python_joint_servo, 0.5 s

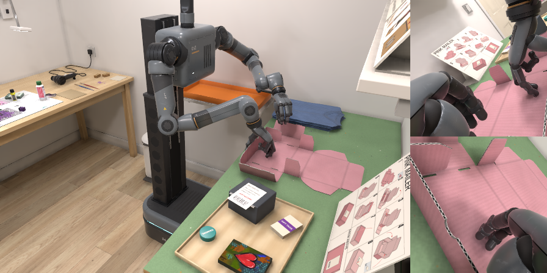R joints 8 14 -28 112 14 -88 9, 487 -102 29, -21 -10 -97, 87 43 -23, 77, tips 17 1 124, 28 97 124, 6 92 124, -13 41 66. L joints 18 61 -46 125 35 -28 20, 518 84 108, 25 -27 -93, -62 69 -37, 24, tips 17 -26 124, 25 -67 125, 6 -67 125, -13 -40 67. Torso joints 676. Base. Camera 904 -1203 741, -47 74 -49, 85 53 1
right.servo_j([0.142, 0.248, -0.489, 1.952, 0.245, -1.536, 0.160])
right.gripper.move(0.077)
right.move_thumb(0.017, 0.001, 0.124)
right.move_index(0.028, 0.097, 0.124)
right.move_middle(0.006, 0.092, 0.124)
right.move_ring(-0.013, 0.041, 0.066)
left.servo_j([0.310, 1.061, -0.810, 2.174, 0.615, -0.496, 0.348])
left.gripper.move(0.024)
left.move_thumb(0.017, -0.026, 0.124)
left.move_index(0.025, -0.067, 0.125)
left.move_middle(0.006, -0.067, 0.125)
left.move_ring(-0.013, -0.040, 0.067)
torso.move(0.676)
base.move(0.000, 0.000, 0.000)

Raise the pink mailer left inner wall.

right.servo_j([0.156, 0.246, -0.498, 1.911, 0.253, -1.561, 0.160])
right.gripper.move(0.075)
right.move_thumb(0.017, 0.002, 0.124)
right.move_index(0.027, 0.093, 0.125)
right.move_middle(0.006, 0.093, 0.124)
left.servo_j([0.687, 1.310, -1.098, 2.147, 1.352, -0.259, -0.172])
left.move_thumb(0.017, -0.027, 0.124)
left.move_middle(0.006, -0.067, 0.124)
